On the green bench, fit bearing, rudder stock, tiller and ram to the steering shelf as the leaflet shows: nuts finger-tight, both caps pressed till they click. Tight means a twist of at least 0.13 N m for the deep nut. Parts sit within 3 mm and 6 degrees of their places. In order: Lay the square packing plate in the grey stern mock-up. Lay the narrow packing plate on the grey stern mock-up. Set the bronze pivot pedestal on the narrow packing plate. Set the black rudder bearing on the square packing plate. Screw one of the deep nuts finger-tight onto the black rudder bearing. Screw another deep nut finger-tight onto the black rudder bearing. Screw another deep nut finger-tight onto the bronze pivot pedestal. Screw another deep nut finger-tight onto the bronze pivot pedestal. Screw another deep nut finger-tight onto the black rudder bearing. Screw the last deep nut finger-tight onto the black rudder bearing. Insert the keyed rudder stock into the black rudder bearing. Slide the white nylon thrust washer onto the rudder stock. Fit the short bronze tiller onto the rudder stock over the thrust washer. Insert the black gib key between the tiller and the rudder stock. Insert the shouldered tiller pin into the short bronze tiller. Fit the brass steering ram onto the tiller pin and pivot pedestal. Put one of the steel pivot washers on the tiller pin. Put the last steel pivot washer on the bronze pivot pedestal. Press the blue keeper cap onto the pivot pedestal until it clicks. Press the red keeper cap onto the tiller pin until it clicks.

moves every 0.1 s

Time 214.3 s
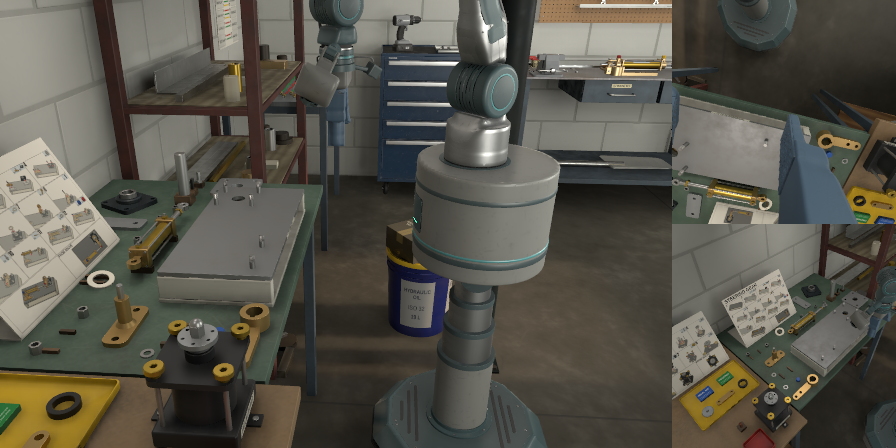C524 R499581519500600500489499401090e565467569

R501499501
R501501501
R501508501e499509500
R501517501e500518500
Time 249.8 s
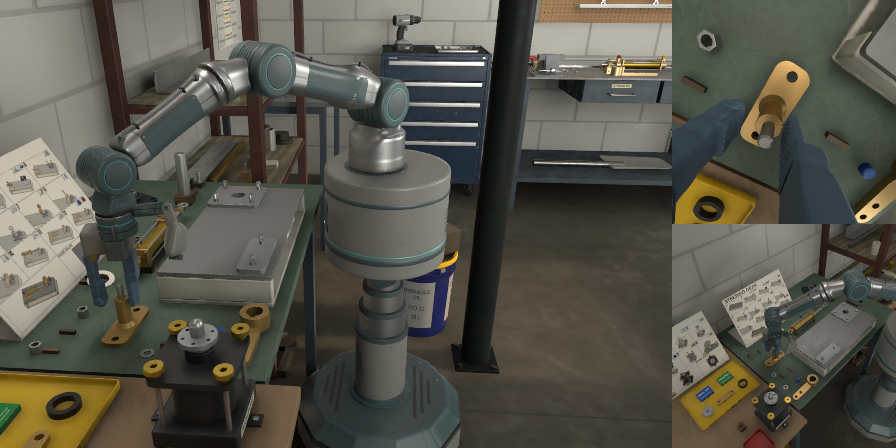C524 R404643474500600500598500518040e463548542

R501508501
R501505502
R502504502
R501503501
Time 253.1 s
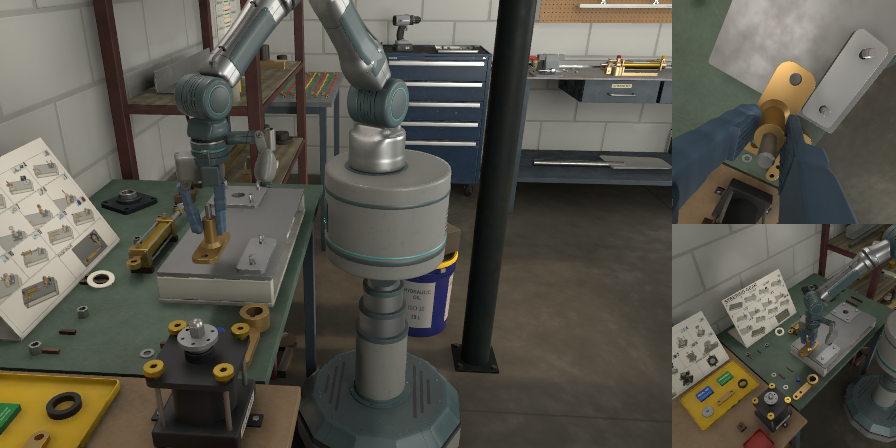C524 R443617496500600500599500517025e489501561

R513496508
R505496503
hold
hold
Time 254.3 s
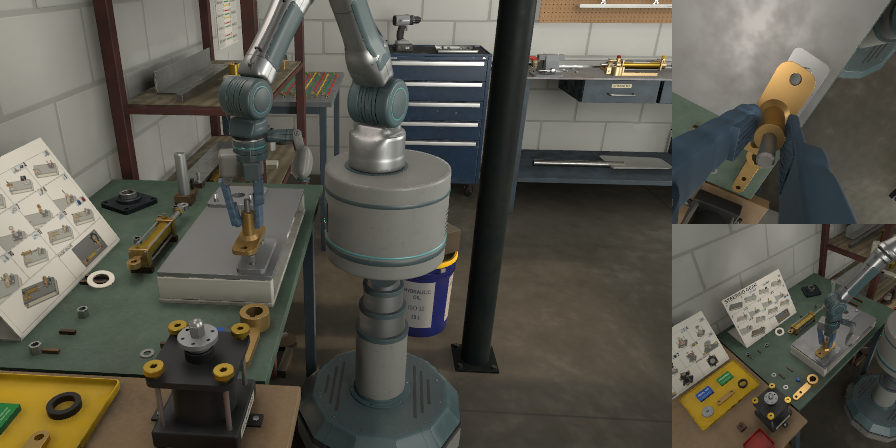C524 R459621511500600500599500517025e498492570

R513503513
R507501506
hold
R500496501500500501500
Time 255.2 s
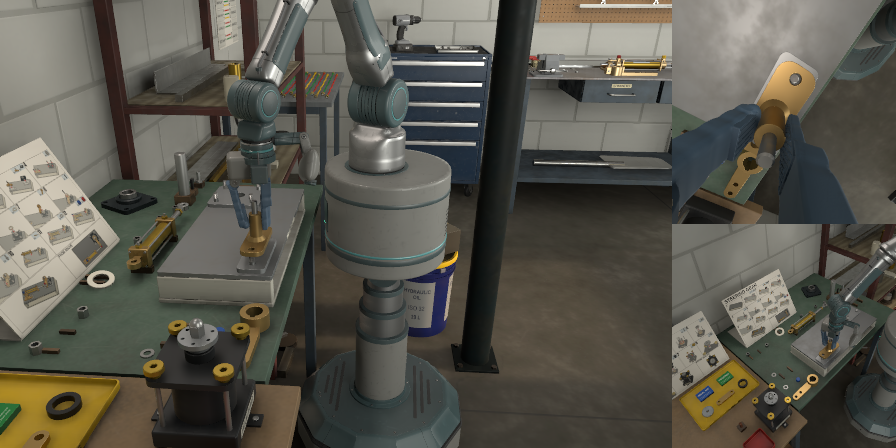C524 R461623513500600500599500517025e499492571

R501502500
R501502500
R502502501
R502502502
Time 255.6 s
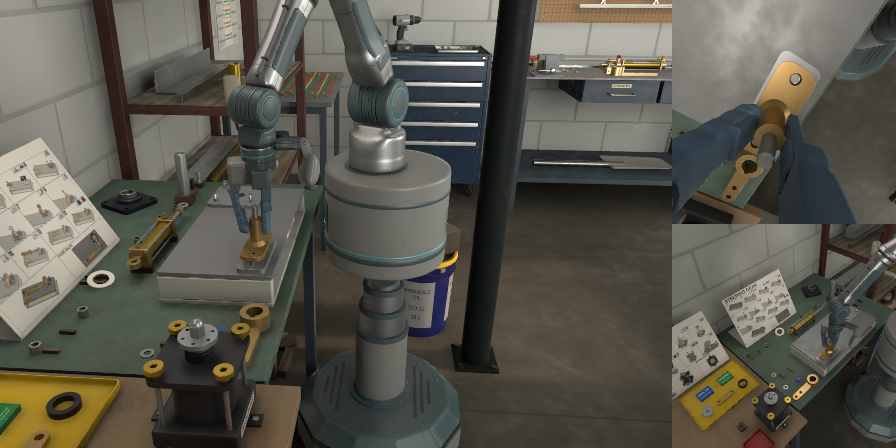C524 R461625513500600500599500517025e498493569

R501502501
R501502501
R501501501
R501501501
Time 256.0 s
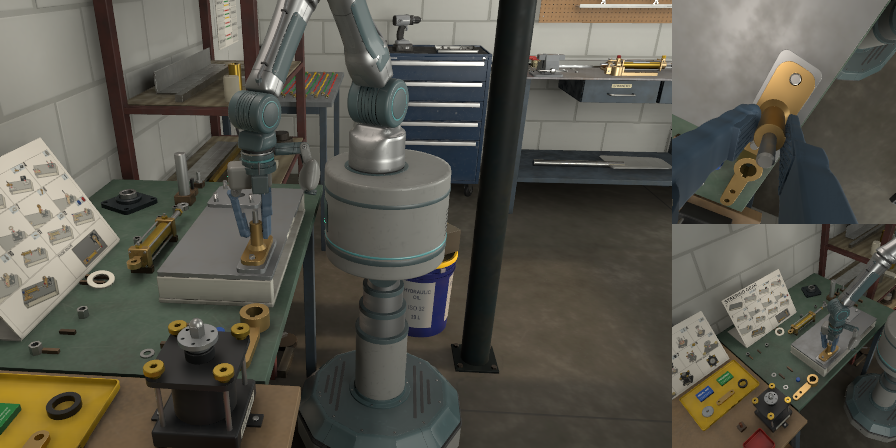C524 R461628513500600500599500517025e497494568

R501500501
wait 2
R501498501
R501499501
R501500501
R501501501
R501496501
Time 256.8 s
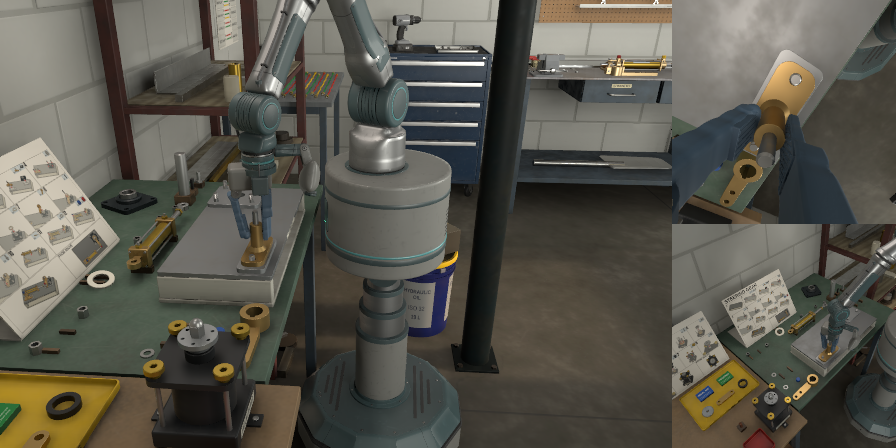C524 R461628513500600500599500517025e497494567

hold
hold
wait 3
R501499501500500500511
hold
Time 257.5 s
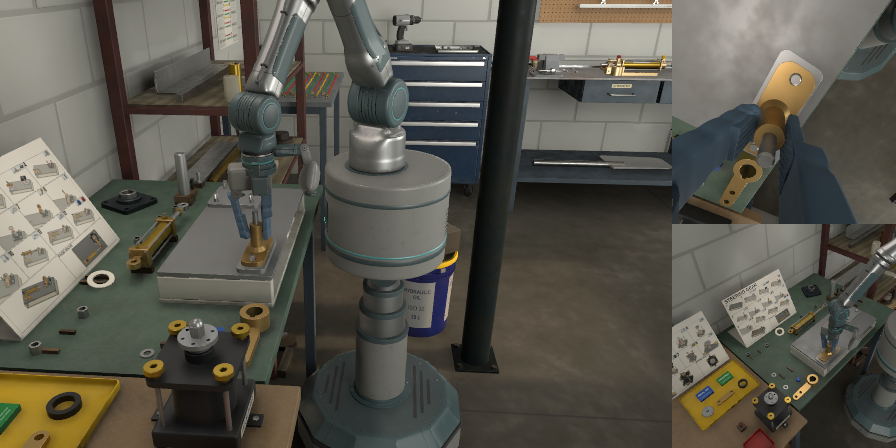C524 R461628513500600500599500517025e497494568

R501498501
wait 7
R500499501
hold
hold
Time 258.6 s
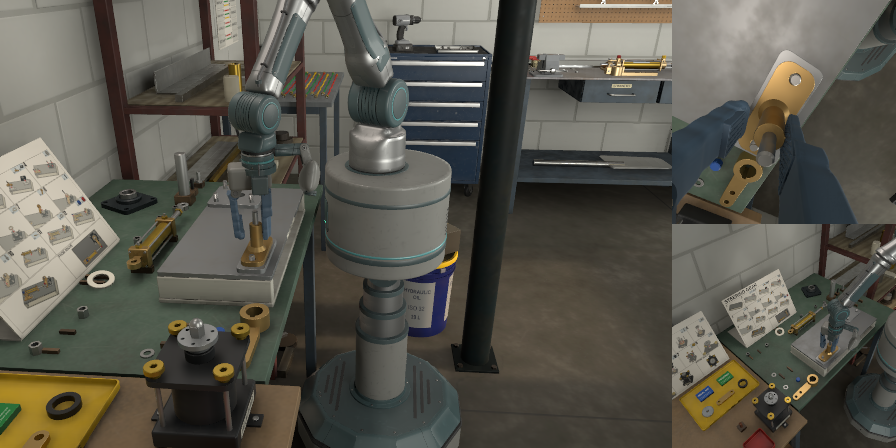C524 R461628513500600500599500517036e497494568

R501486500
R501472501
R501462501
R499461504
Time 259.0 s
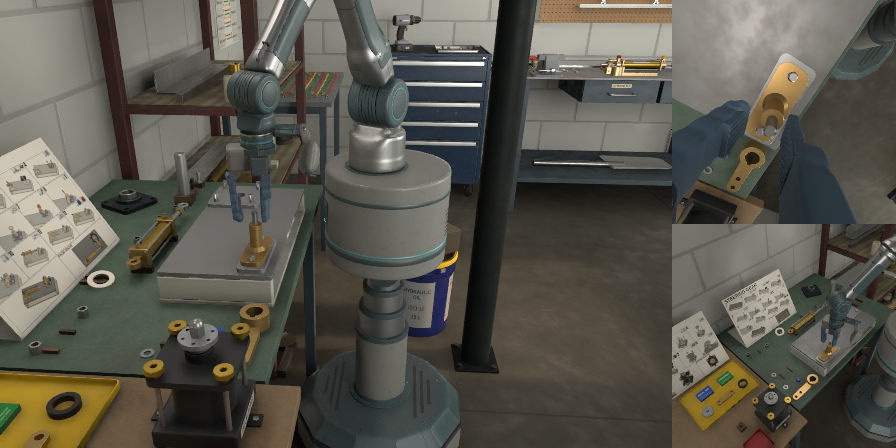C524 R461618513499600500599501517036e500490573

R486468516500505500500
R473477531500510500492
R464483539500512500500
R462486542501513500500
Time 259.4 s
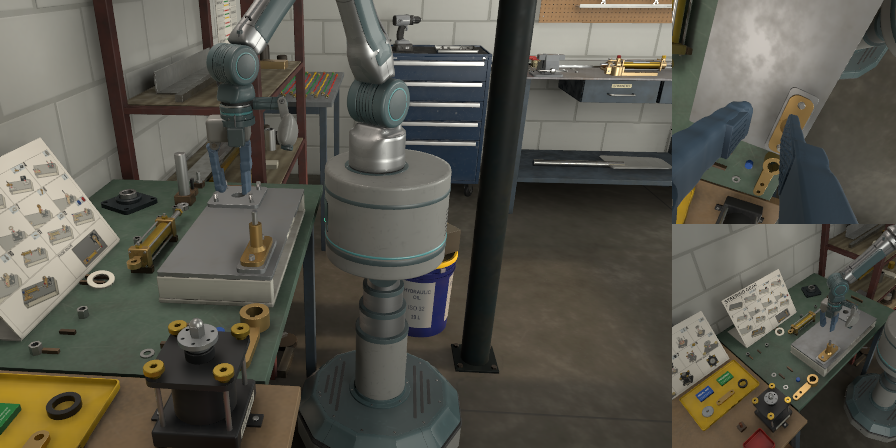C524 R450607524500600499600500505033e500486583

R461490542501513500500
R461493543501513500500
R460496544501514501500
R460498544501514501500
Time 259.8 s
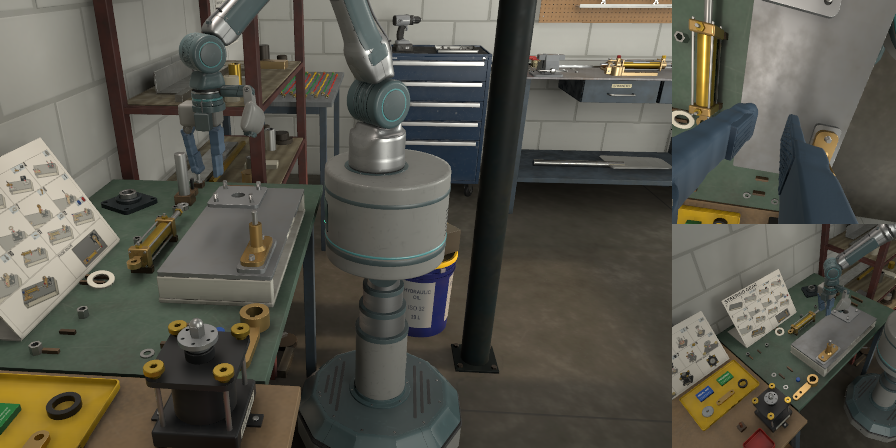C524 R431604545500600500598500482028e495486590

R460499543500513501500
R459499543500513501500
R460500544501514501500
R460500544501514501500
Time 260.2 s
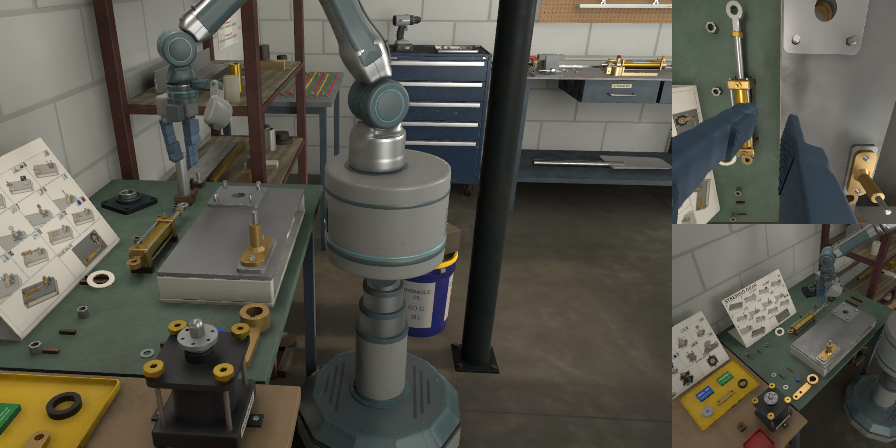C524 R415604561500600499594499465028e487488596

R459499543501513501500
R459500543501513501500
R459502543501514501500
R459504543501514501500
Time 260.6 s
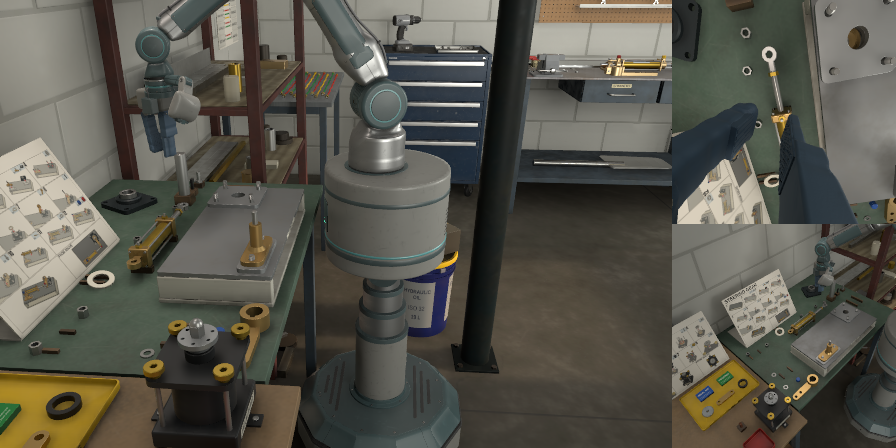C524 R394605582500600500583500445028e476492601

R460510543501513500500
R462517542501513501500
R464525539500512501500
R465530537500512501500
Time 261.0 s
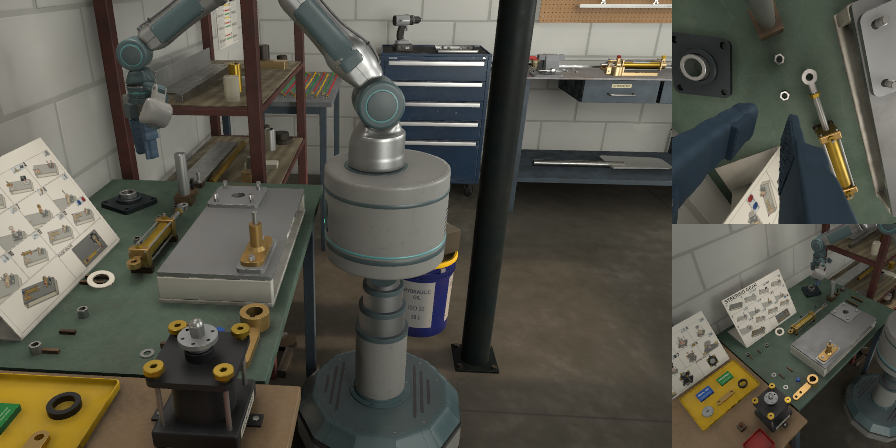C524 R378614600501600499571499430028e462501607

R466533536501511501500
R467535535501511501500
R468535534500511501500
R467535535500511501500
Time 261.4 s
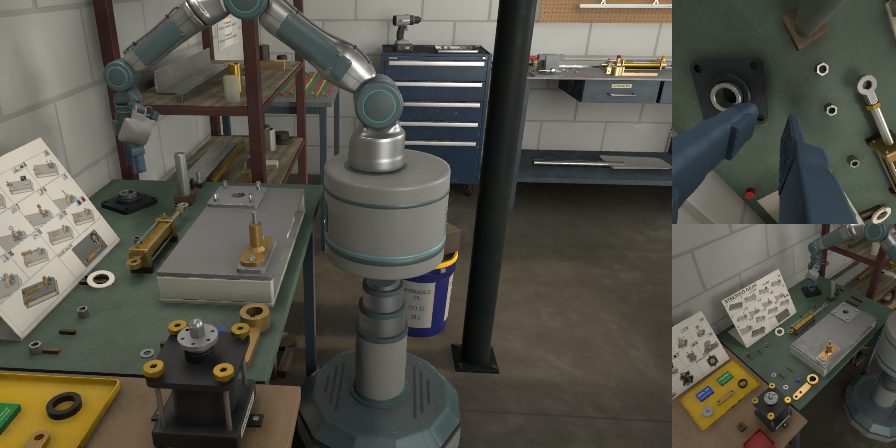C524 R363628615501600499559499419028e448515614

R467535535501511501500
R469535533501511502500
R475528526501508502500
R482520519500506501500
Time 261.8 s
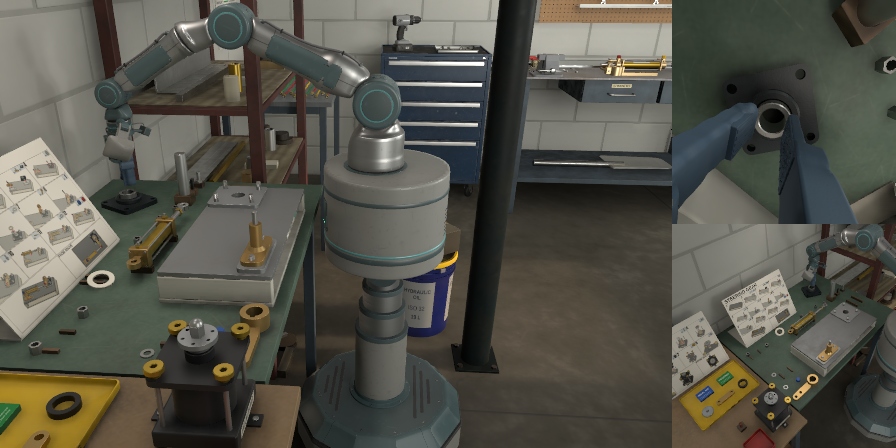C524 R351642628501600500547499412028e437533621

R491510509
R498503503
hold
R501499499501500501500
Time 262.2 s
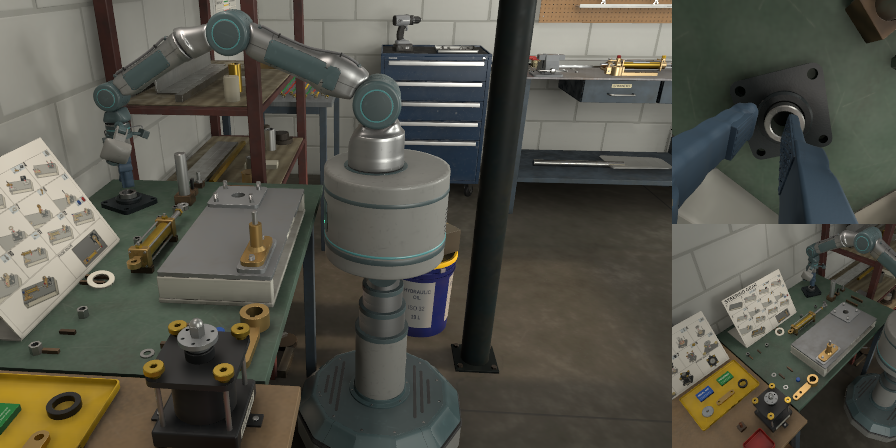C524 R349643630501600500545499411028e435537622

hold
hold
R501499500
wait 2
R501499499
hold
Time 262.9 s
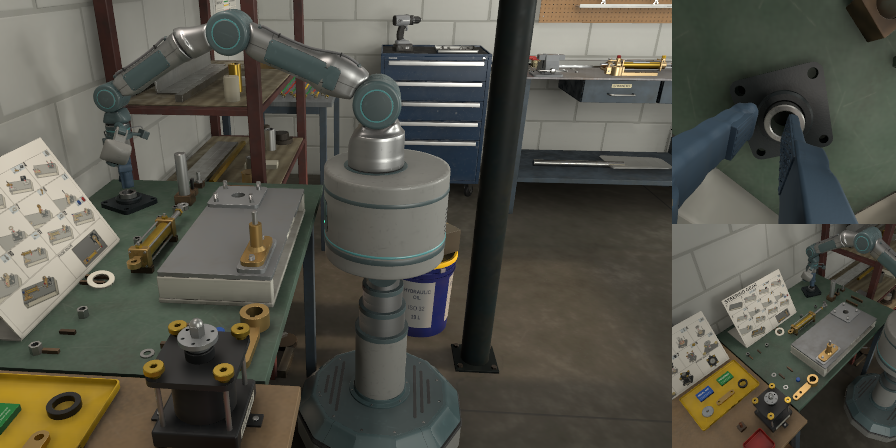C524 R349644629500600500545500411028e435537622

hold
hold
R501499501
R500501501
R498503501
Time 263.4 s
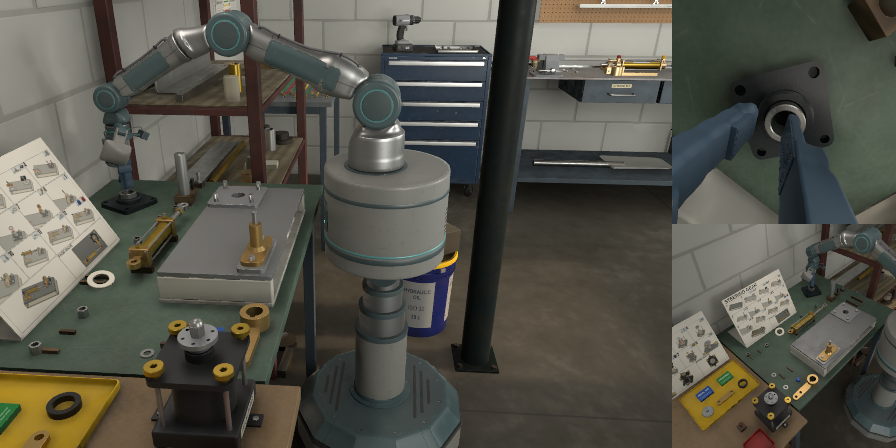C524 R348644630500600500545500411028e434538622

R498504502
R498503502
R499502501
R501503500
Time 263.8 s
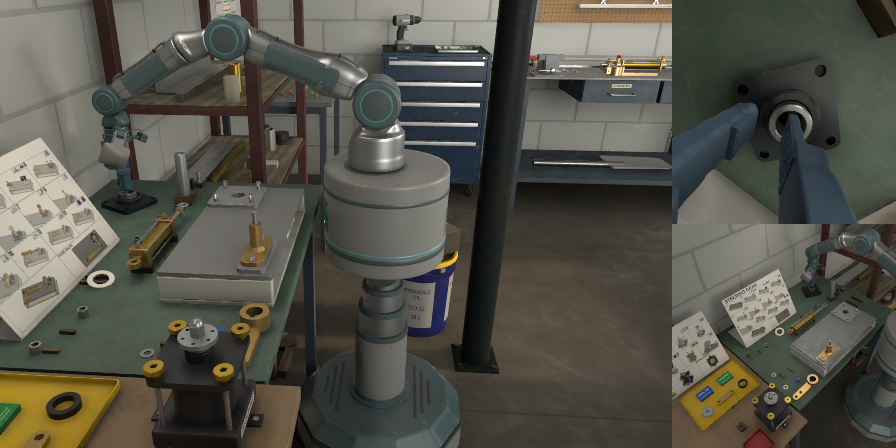C524 R347646630500600500545500411028e433540622

R502504500
R501504500
R501505500
R501507500
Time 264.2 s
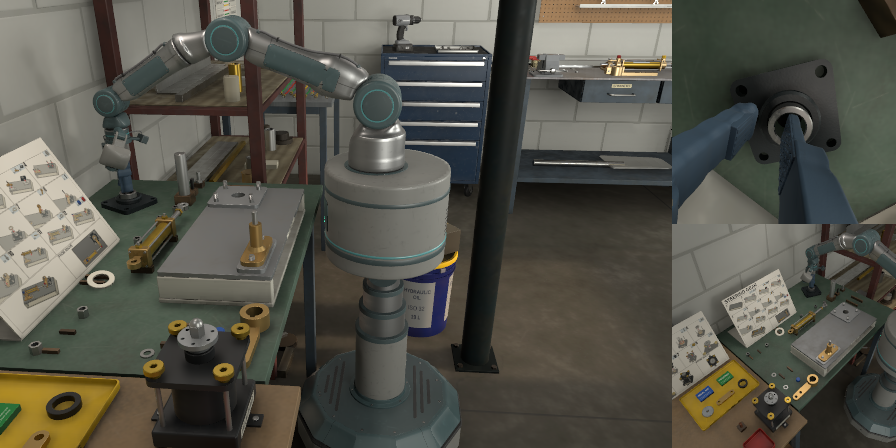C524 R348647630500600500545500411028e433541623

R501509500
R500499500
hold
hold
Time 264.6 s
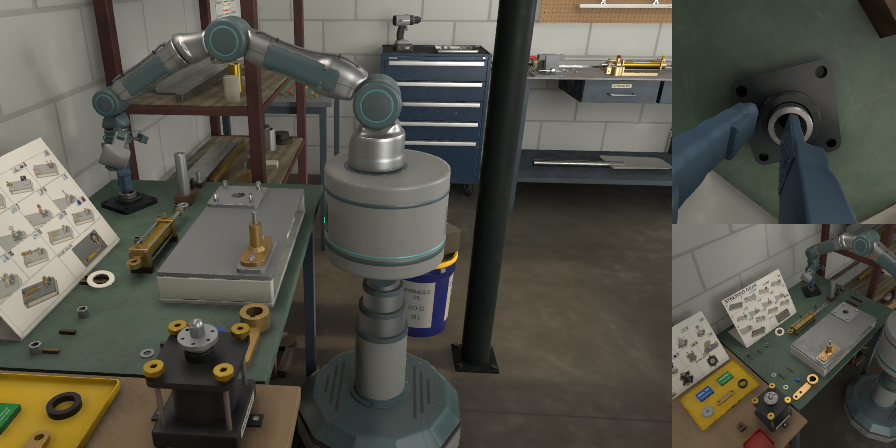C524 R347647630500600500545500411028e433541623

hold
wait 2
R501493499
R501487499
R502486499
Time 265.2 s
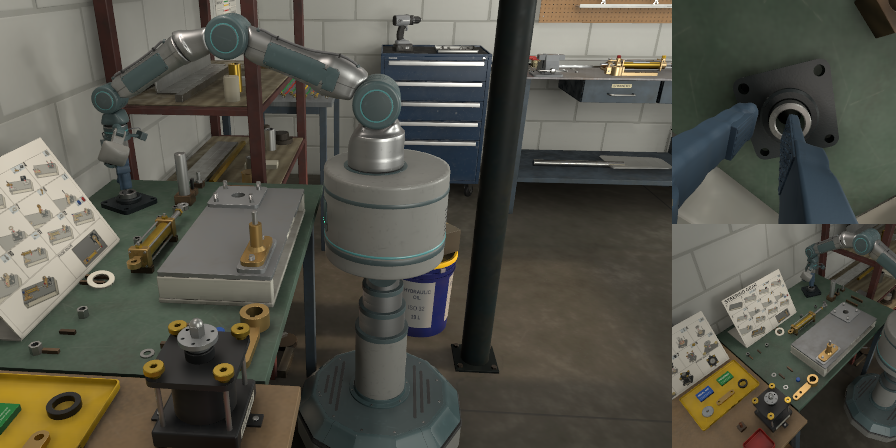C524 R347644630500600500545500411028e434539622

R502491499499500500500
R501495500
hold
hold
hold
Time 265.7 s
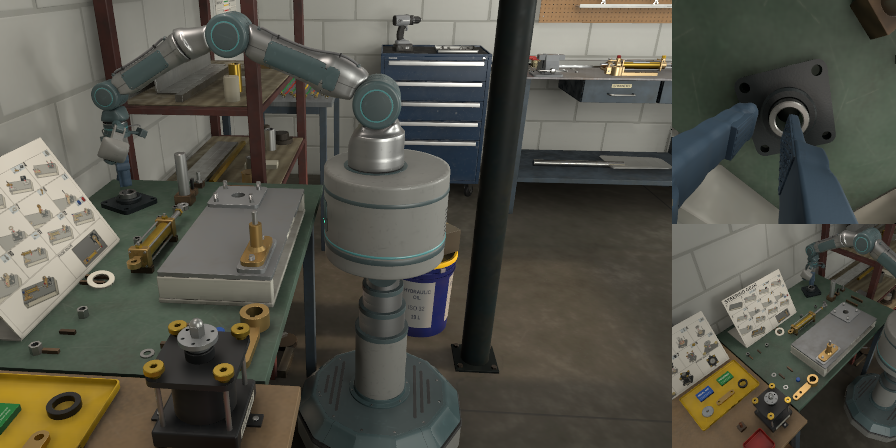C524 R347643630500600499545500411028e434538623

R502500500
R502502500
R501504500
R501504500
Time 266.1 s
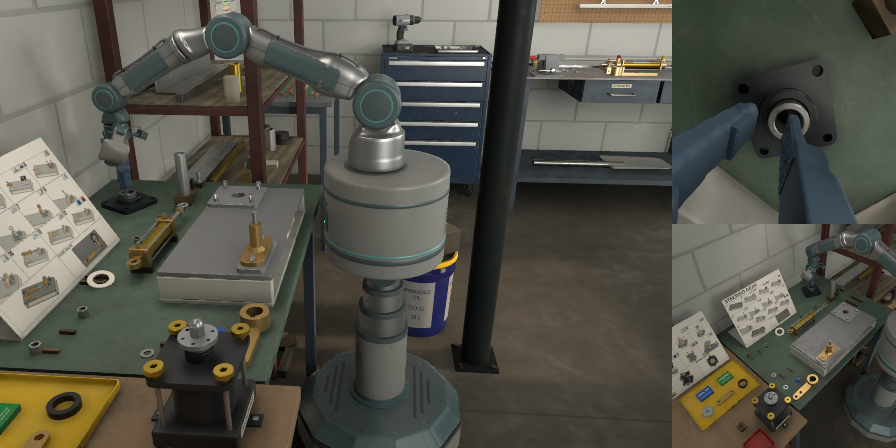C524 R347644630500600500545500411028e434539623

R501504500
R501504500
R501504500
R502504500
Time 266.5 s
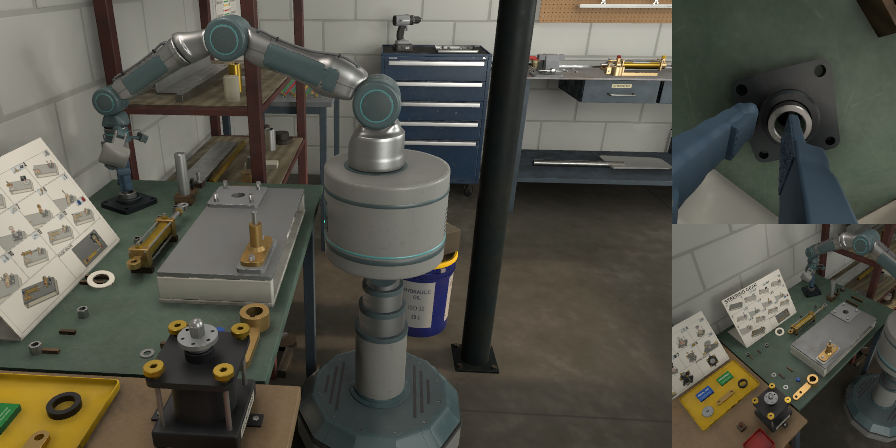C524 R347647630500600500545500411028e433540623

R502504499
R501504499
R501505500
R501508500500501500500
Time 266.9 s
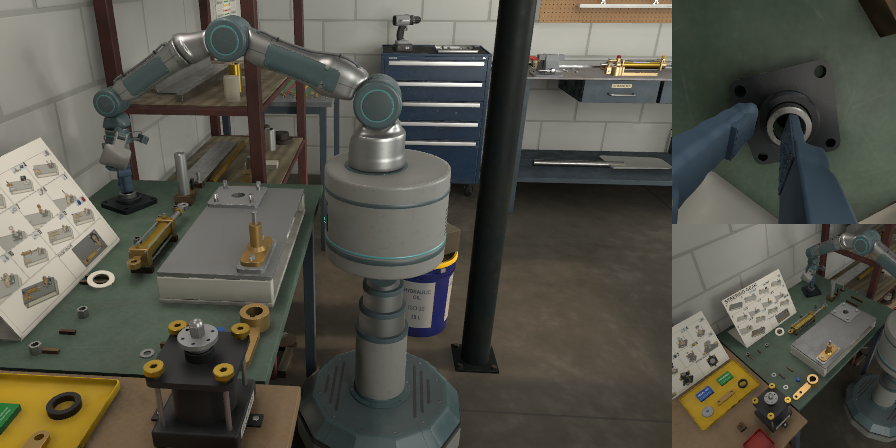C524 R348647630500600499545500411028e433541623

R501510500
R500498500500500500500
hold
hold
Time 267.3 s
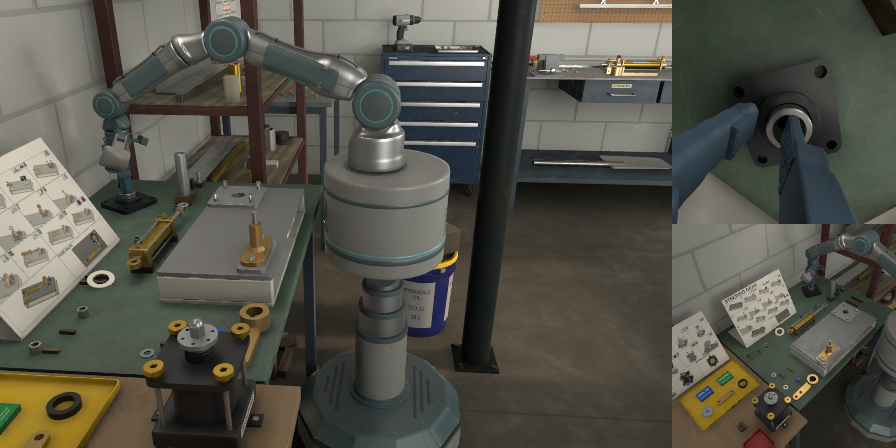C524 R347648630500600500545500411028e433541623

hold
hold
hold
R502490499
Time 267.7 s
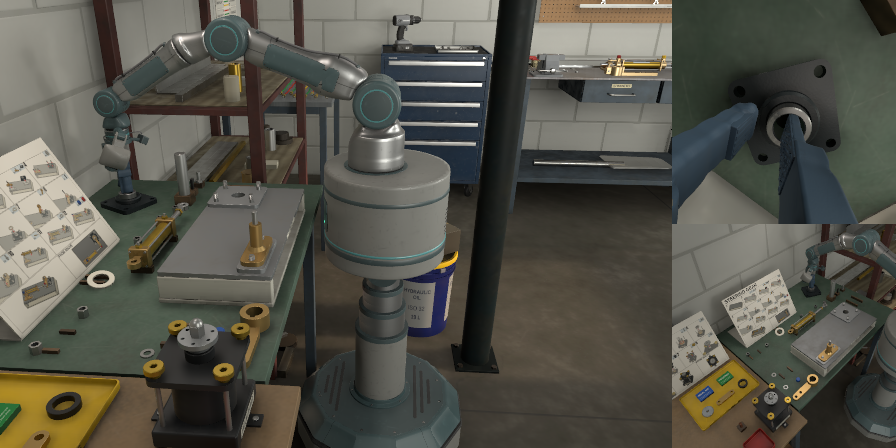C524 R347647630500600499545500411028e433541623

R502483500501500500500
R501485500
R501493500
R501497500
